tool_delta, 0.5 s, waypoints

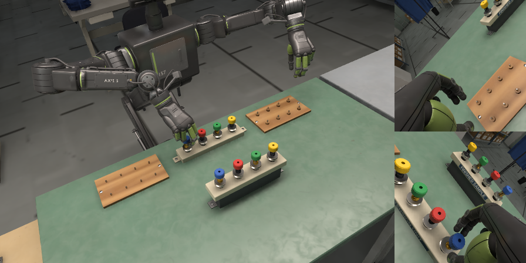R -106 664 705, -1 100 0, 77 1 -64, 34, tips 15 22 124, 24 71 126, 7 71 125, -10 41 66, -21 39 59. L 302 593 951, 0 100 0, -21 0 98, 37, tips 16 -21 124, 23 -73 126, 6 -73 125, -10 -40 66, -21 -39 59. Base. Camera 743, -7 67 74, 100 10 0

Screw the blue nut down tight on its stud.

R500502500499500405501t500500500i500500500m500500500r500500499l500500500 L500500500500500500501t500500500i500499500m499500500r500500500l500500500 B500500500
